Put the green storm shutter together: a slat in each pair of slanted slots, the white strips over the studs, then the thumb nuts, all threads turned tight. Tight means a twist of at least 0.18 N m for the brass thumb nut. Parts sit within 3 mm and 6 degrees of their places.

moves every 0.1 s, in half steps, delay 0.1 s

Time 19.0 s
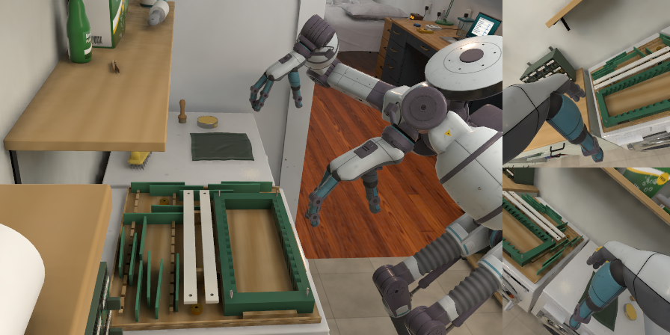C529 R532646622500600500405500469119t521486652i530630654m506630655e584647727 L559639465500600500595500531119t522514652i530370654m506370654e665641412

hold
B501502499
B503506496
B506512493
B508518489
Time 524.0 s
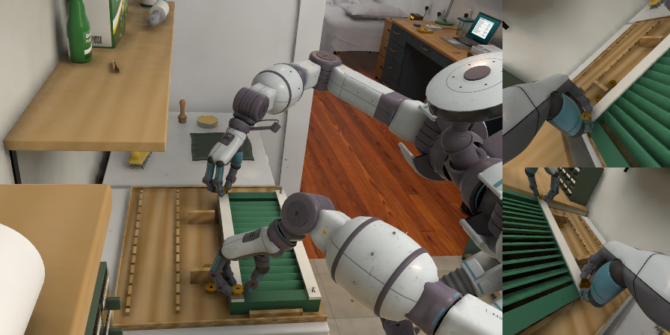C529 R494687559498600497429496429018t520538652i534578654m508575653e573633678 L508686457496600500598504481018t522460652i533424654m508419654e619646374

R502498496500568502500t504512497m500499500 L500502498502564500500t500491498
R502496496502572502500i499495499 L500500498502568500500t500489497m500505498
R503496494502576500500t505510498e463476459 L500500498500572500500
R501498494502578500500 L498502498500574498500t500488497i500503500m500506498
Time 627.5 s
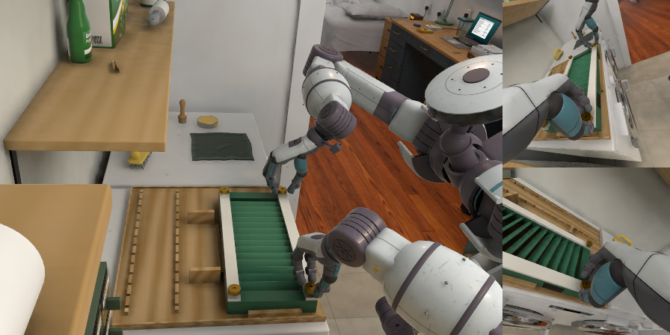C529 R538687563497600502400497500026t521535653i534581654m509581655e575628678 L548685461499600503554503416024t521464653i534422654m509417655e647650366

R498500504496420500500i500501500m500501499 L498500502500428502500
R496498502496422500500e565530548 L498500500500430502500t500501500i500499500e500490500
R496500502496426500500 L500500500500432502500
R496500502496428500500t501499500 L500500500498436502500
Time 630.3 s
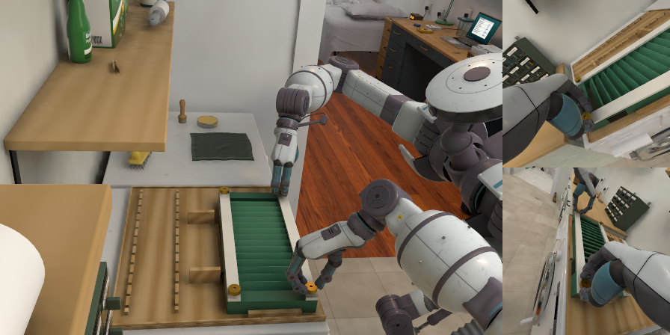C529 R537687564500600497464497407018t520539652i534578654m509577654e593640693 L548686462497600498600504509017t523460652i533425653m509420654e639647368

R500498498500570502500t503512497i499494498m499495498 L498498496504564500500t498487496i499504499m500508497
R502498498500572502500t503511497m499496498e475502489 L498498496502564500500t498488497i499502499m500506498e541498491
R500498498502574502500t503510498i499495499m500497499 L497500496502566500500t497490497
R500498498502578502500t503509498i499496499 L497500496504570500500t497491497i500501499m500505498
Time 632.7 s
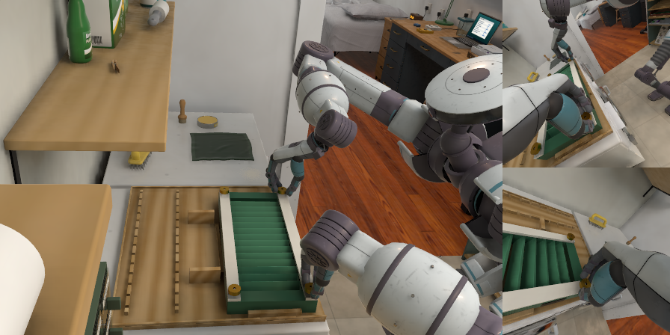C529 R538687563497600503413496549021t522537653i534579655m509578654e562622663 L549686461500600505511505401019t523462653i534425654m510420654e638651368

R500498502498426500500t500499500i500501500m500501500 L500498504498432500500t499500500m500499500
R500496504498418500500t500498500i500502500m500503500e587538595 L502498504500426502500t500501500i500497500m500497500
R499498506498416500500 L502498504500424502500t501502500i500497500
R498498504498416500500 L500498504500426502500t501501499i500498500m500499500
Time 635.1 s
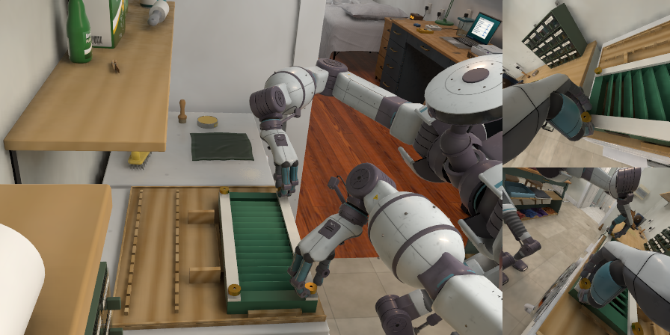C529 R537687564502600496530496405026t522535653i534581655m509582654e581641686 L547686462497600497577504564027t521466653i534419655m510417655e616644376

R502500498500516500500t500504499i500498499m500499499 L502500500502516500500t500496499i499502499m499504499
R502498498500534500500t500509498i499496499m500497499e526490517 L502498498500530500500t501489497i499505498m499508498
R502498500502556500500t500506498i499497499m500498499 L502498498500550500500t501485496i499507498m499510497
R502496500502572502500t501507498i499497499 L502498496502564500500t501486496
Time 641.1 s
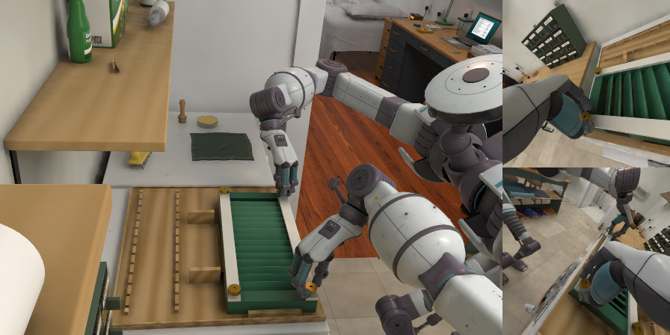C529 R537688563501600496529496404022t522536653i534579655m509578655e581642686 L547687462497600497578504563023t522463653i533420655m509419655e616643376

R502498498500554500500t501512497i499495498m500495497 L502498498500548500500t500491497i500503499m500506498
R502498498500572500500m500495498 L504500497502564500500t500490497
R502498498500576500500t502513497i499494499m500495499 L502498496502568500500t500488497i499504499m500507498
R502498498500572502500t503514496i499493498e538488521 L502498496502566500500
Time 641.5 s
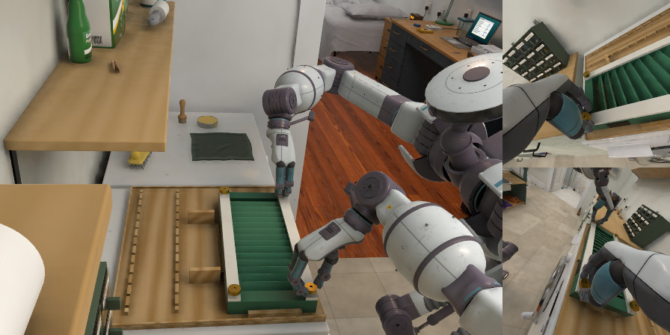C529 R537687564501600497491497400019t520538653i534578654m509576653e589640691 L548687462497600497594504533019t523461653i533423654m509420654e630645371

R502498498500570502500t503513497 L498498496504564500500t499488497i499503499m499508497e583510480
R502496498500570502500t503512497i499494498 L498498496504564500500t498489497
R502498496500570502500t503511498i499495499m500497499 L498498496504564500500t498490497i500502500
R502498496500572502500t503510498e474508485 L498498496502564500500t497490497i500501500m500506498
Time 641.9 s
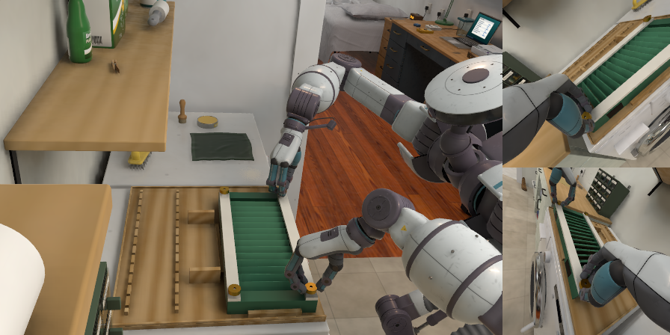C529 R537687564499600497441497419019t520537653i534578654m509576654e594638694 L548687462497600499599503485018t524461653i533424653m509421654e646648367

R502498498502574500500t503509498i499496499m500498499e453516474 L498498496502566500500t497491497m500505498
R500500498502578500500t503508498i499497499 L498500496504570500500t496491498
R500500496502582500500t503506498m500498499e424474444 L498500496504574498500t496492498i501500500m500504499
R501498494502584500500t503505499i500497499m500499500 L498500496502574498500
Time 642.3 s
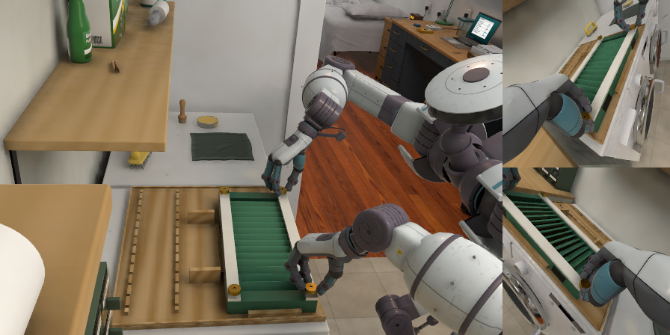C529 R537687564498600498407497462019t520537653i534578655m509576654e586639689 L549687462497600501580503439018t524461653i533425654m509421654e652649366

R501500494504582500500e408452414 L496500498502574498500t497493498e461500505
R500500496504582500500t503507498m500498499e409450402 L496500498502574498500t497494498i499500500
R500500496504578500500i499497499m500496498e419452404 L496500498502570498500i499499500m500504499
R500500496504562500500e441450418 L496502498500556498500t496495498
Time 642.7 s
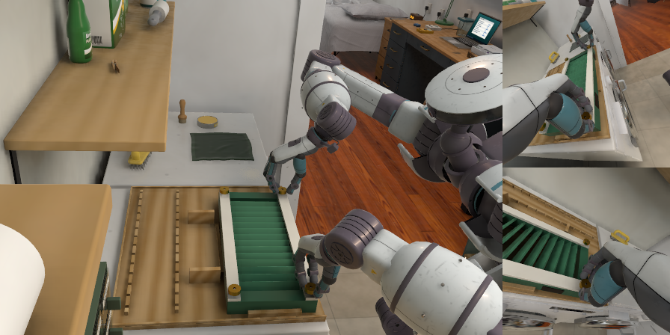C529 R538687563497600499403497523020t521538653i534578654m509578655e569631673 L549686461498600503536504407018t523462653i534424654m509421655e644649367

R500502498504542500500t502508498i499496499m500494498e465454441 L498502500500538498500
R500500498504522498500t502510498i499495499 L498500500500520500500t496494499i500501500
Rt502511498m499493498 Lt497491498m500505498
Lt498490498i500502500
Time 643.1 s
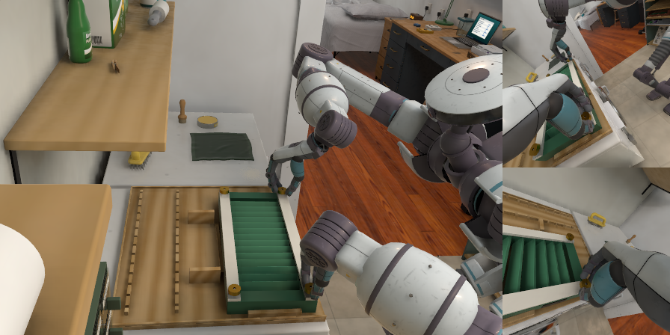C529 R538687563497600502416497554019t522538652i534578654m509578654e561623662 L549687461500600504506504400019t522462653i533423654m509421655e636650368

Rt502510498 L498500502500500498500
Rt502508498m500494498 Lt497492498i500501500
Rt502506498i499496499m500495498 L500500500500500500500t497493498i500500499m500504499
hold
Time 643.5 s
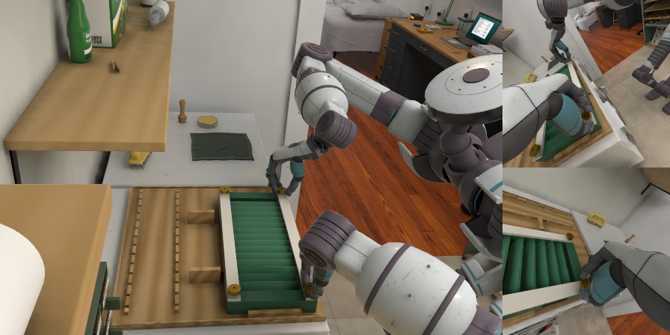C529 R538687563497600502416496554018t522539653i534578654m508578654e560623661 L549687461500600504506504400018t522461653i533424654m509421655e636650368

hold
Ri500496499 Lm500505498
L500500500
hold
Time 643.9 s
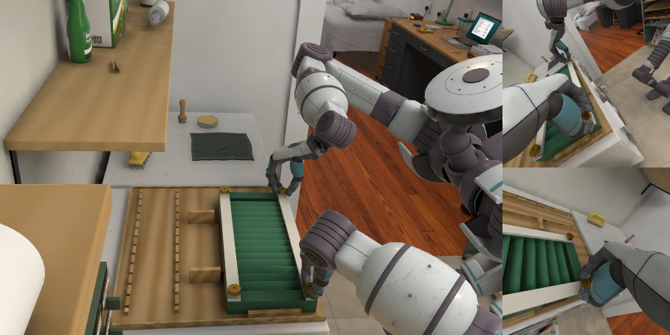C529 R538687563497600503416496554019t522538652i534578654m508578654e560623661 L549687461500600504506504400019t522461653i533424653m509420655e636650368

hold
hold
Rt501506499 Lt498494498m500504498
R500500500500496500500t500503499i500498499m500498499 L498502502500496500500t499497499m500502499
R500500500500484500500t500499500i500501500m500501500 L498500502500484500500t500501500m500500501
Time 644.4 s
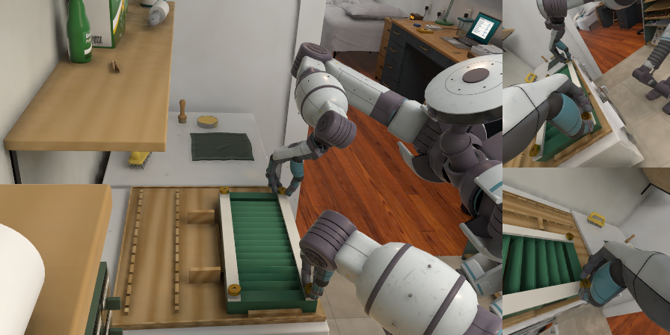C529 R538687563497600503416496554019t522538653i534578654m508578654e560623661 L549687461500600504506504400019t522461653i533424653m509420655e636650368

R500498500500466500500 L498496502500470500500i500499500m500499500
R502496502498444500500t500499500i500501500m500501500e553518565 L500496502500450500500m500499500
R500496504498426500500i500501500m500501500 L500498504500432500500t500501500i500498500m500499499
R500496504498418500500t500498500i500502500m500502500e585540593 L502496504500426502500t500501500i500498500m500498500
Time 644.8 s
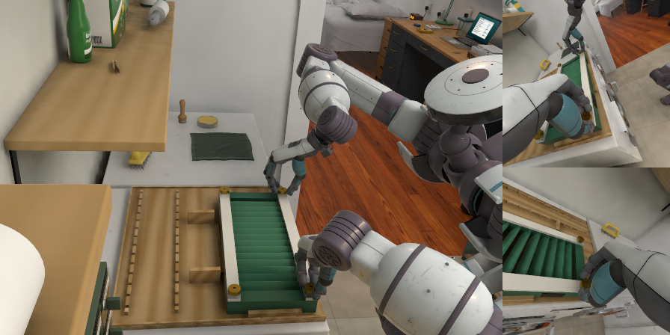C529 R537687563498600502403497525022t522536653i534579654m508579655e566625669 L548686461500600504535504406022t522463653i533423653m509419655e642650367

R500498504498416502500t500498500i500503500m500503500 L500496504500424502500t500502500i500497500m500497500
R498498504496416502500m500502500e591542578 L498498504500426502500t500502500i500499500
R496500502496418500500i500502500m500502500 L498500502500428502500
R496500502496422500500t500499500 L498500500498430502500i500502500
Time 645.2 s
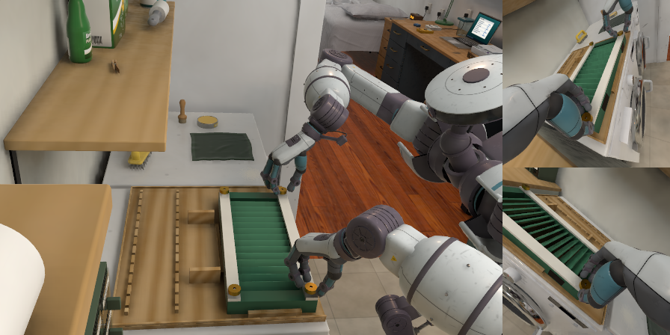C529 R537687563497600500407497463027t522534653i534582654m508582655e584633686 L548686462498600503580503440027t521466653i533420653m509416655e651649366

R498500502496426500500t499499500i500501500 L500500500498432502500t500499500e484490502
R498500502496428500500 L500500502498436502500t500501500i500499501
R498500500496430500500e515510508 L500500502498438502500i500497501
R496502500498430498500m501500500 L498502502498436500500i500496501m500501500
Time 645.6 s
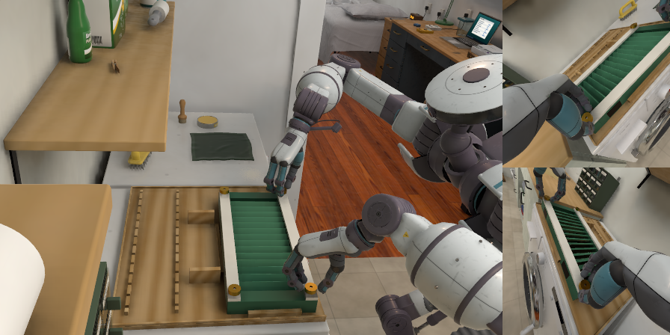C529 R537687563497600498441497419029t521534653i534583654m508583655e593639693 L548686462496600501599504485027t521466653i533421654m509416655e648647366

R496500500498430498500 L498502502498436500500e428486513
R498502500498428498500 L498502502498436500500
R500502502498426498500t500499501 L500500502496434500500
R500504502500426498500 L500502504496434500500
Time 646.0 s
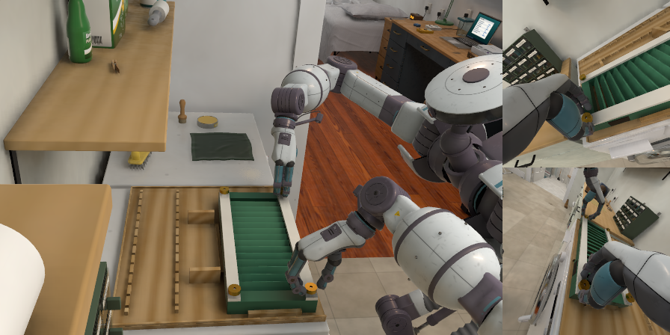C529 R537687563499600497491496401029t521533653i534583654m509583655e591640692 L548686462496600500594504533029t521467653i533418654m509417655e634645369

R498504500500440498500e454504468 L498504504496444500500e411482534
R498504500500458496500 L498506502496462498500
R500502500500478496500 L502502500496480498500
R502500500500492498500
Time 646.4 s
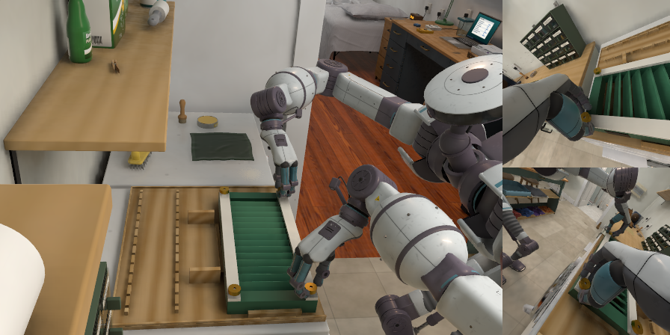C529 R536688564501600496530496405030t521532654i534583654m509583655e582642686 L547687462497600498577504564029t521467653i533418654m509417655e618643375

L502498500498500500500
hold
Rt500504500i500499500m500498500 Lt500497500i500501501m500503500
R500500500500502502500t500506500i500496500m500495500 Lt500494500i500504501m500506500
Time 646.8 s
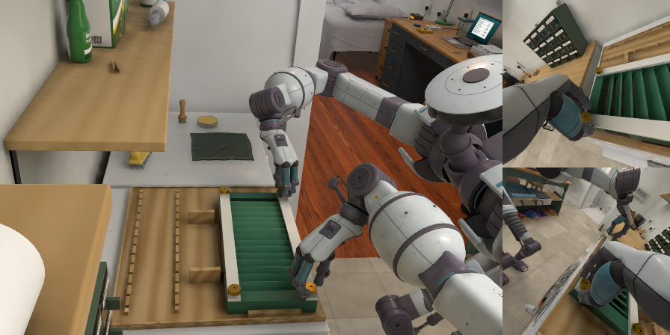C529 R537687564502600496531496405030t521532654i534583654m509583655e581642686 L548687462497600497576505565029t521467653i533418654m509417655e616643376

R500498500 L500498500502502500500i500505500
R500498500500502500500t500501499i500499500m500499500 Lt500498499i500501499m500502499
R500498498502506500500t500505498i499499499m500499499 L500500500500504500500t501495498i500501498m499503497
R500500498500518500500t501509497i499498499m499497498 L500500500500516500500i500500499
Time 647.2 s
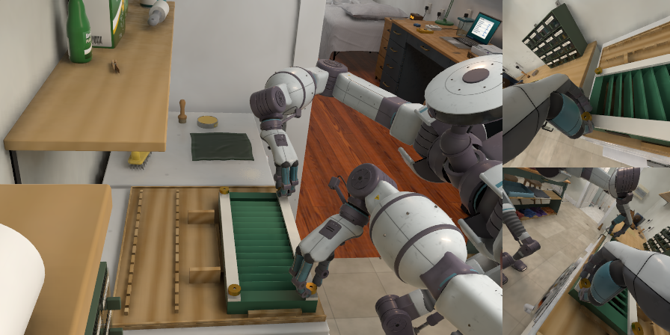C529 R537687564501600496529496405023t521536653i534580654m509579655e581642686 L548686462497600497577504564022t521463653i533421654m509419655e617643376

R502498500500534500500t501507499m499498499 L502498500500532500500t501494498i500502499m500504498
R504496498500556500500t501509498i500497499m500497499e543488531 L504496498500552500500t501489497i500504499m500506498
R504498497500574502500t502511497i499496499m500497499 L502498496500566502500t500492498i500502500m500505499
R504496497500576502500t502512497i499495499 L502498496502568502500t499490497i499502499m500506498
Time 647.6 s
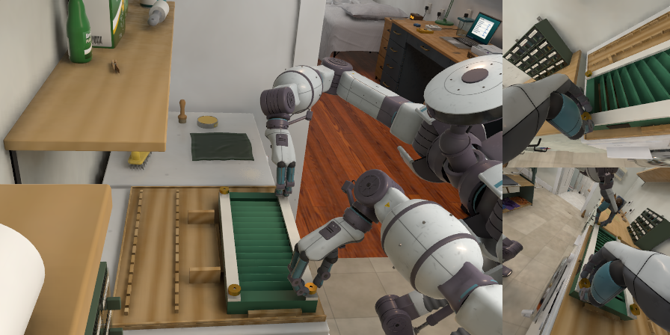C529 R537687564500600497497497400020t520538653i534579654m509577653e586641689 L548687462497600497592504538018t523461652i533424653m509420654e625644372

R504496497498574502500t503514496m500497499 L500498496502566500500t499487496i499503499m500507497
R502498496498572502500t504515496i499495499e525488513 L498498496502564500500t499486496m500508497
R502496496498570502500 L500498496504562500500t499484495i500504499
R502496496500570502500t504513497 L499498494504562500500t498484495
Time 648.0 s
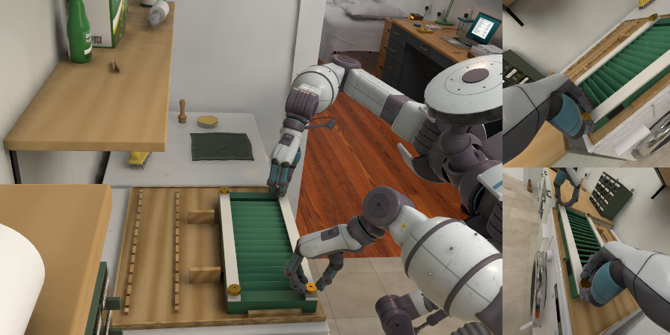C529 R537687564498600497445497416019t519538653i533579654m509576653e594639694 L548686462496600499599504490017t523461652i533425652m509421654e643648367

R500498496500572502500i500496499e472506484 L498498496502566500500t498484495m499509497e539500495
R500498496500574502500t505511497 L498498496502568500500t498485496
R500498496500578500500i500497499m500498499 L497500496502570500500t497486496i499503500m500508498
R499498494502582500500t505510498 L497500496502572498500t497486496i500502500m500507498
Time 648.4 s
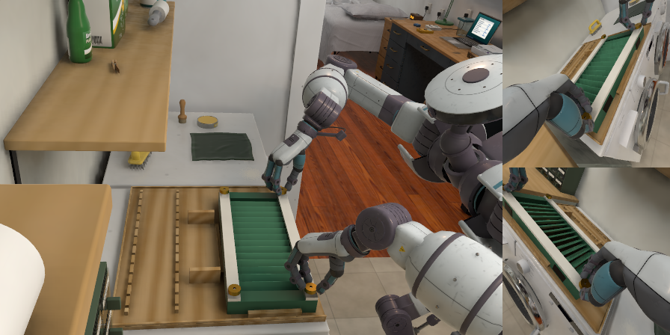C529 R537687564497600498410496457019t520538653i534579654m509577653e590639691 L549686462496600501583504444017t523461652i533426652m508421654e652648366

R499498494502584500500t504509498e409460422 L497500496502574498500t497487496i500501500m500506498
R499498494502584500500 L496502498502576498500t496489497
R501498494504582500500t504510498 L496502498502574498500t496491497i499500500m500505498e449500508
R499500494504576500500e421446404 L496502498502568498500i500499500
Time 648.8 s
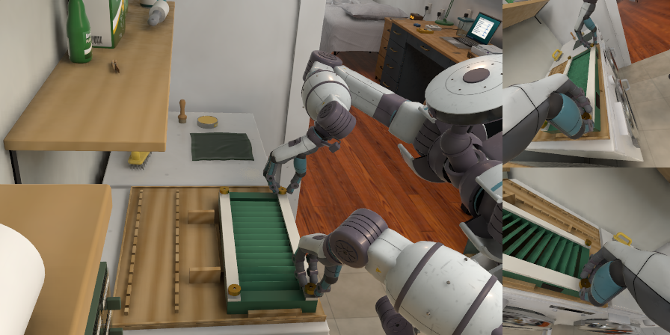C529 R538687564497600499402497518019t520538653i534579654m509577653e573633678 L549686461497600503540504409017t523461653i533426653m509421654e647650366

R499500494504560500500e445442423 L496502498500554498500t496492497m500504498
R498500496504540500500e467454444 L498502500500538498500t496492498
R498500498504520500500 L498500502500520498500t496491498i500501500
Lt496489497i499503499m500506498
